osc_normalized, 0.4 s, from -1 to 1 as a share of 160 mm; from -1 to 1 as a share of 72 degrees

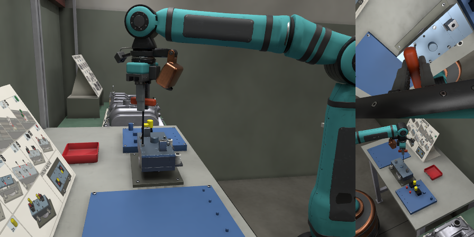R 603 -21 1088, 0 1 -100, -24 -97 -1, 17. Camera 450 753 1241, 7 -97 -23, -100 -8 3

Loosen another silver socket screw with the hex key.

[0.000, 0.001, 0.016, -0.001, 0.003, -0.523, 1.00]
